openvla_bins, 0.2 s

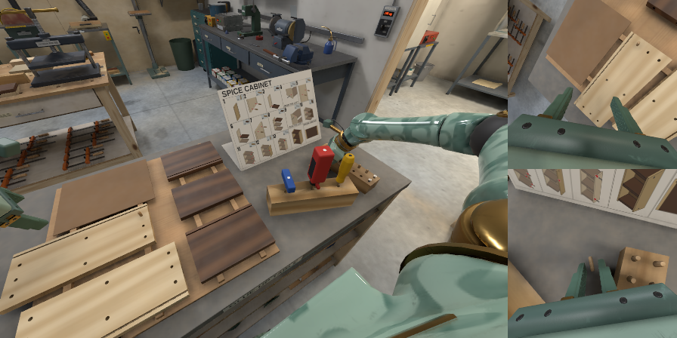R 243 -30 749, -44 45 78, 47 -62 62, 22. L -464 86 396, -19 42 89, 78 62 -13, 70. Base. Head -30 45. Camera 1404, 0 -71 -71

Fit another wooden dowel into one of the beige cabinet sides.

128 131 130 128 128 128 52 128 128 128 128 128 128 162 128 128 128 128 128
